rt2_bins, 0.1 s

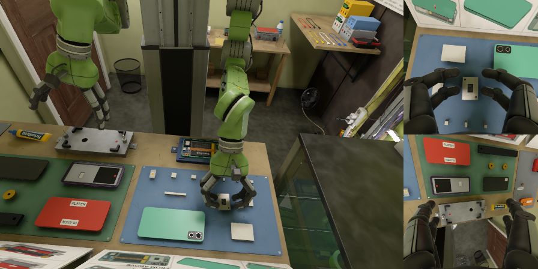R 355 -276 202, 6 -33 -94, -19 -93 31, 126, tips 18 -74 147, 18 74 147, -18 74 147, -18 -74 147. L 549 85 30, 51 -7 -86, -14 -99 0, 35, tips 18 25 131, 18 -26 131, -18 -26 131, -18 26 131. Base. Camera 797 -47 550, -69 15 -71, 14 99 7

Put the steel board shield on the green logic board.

0 128 128 128 128 128 128 0 128 128 128 128 128 128 128 128 128 128 128 128 127 128 124 128 128 128 184 128 128 128 128 128 128 128 128 128 128 128 128 128 128 128
